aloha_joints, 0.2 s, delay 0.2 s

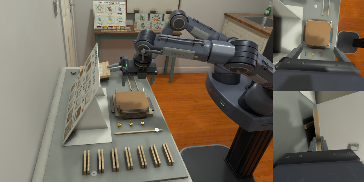R joints 1 65 -29 83 -18 -53 -75, 732 -318 62, 98 1 -19, 19 0 98, 15. L joints 5 58 37 46 -30 82 -69, 640 85 196, 0 -37 -93, -100 -1 0, 110. Torso joints 533. Base. Camera 810 868 656, -18 -83 -53, -98 17 7
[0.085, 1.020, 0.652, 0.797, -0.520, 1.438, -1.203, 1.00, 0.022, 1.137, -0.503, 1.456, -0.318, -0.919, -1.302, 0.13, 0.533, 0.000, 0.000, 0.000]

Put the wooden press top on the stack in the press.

[0.086, 1.019, 0.652, 0.800, -0.520, 1.437, -1.202, 1.00, 0.010, 1.108, -0.506, 1.478, -0.324, -0.908, -1.300, 0.00, 0.533, 0.000, 0.000, 0.000]
